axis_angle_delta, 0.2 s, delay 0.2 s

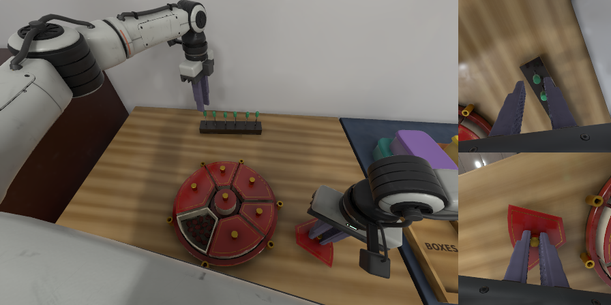R 298 -165 817, 0 0 -100, 29 96 0, 14. L 632 241 886, 0 0 -100, 99 -13 0, 30. Base. Head 14 52. Camera 143 18 1273, 60 15 -78, 25 -97 0

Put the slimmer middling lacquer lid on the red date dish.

right position: -1.1 6.9 5.3; rotation: 0.00 0.00 -1.00 29.2; gripper: 0.7
left position: 0.0 0.0 0.0
base: 0.0 0.0 0.0
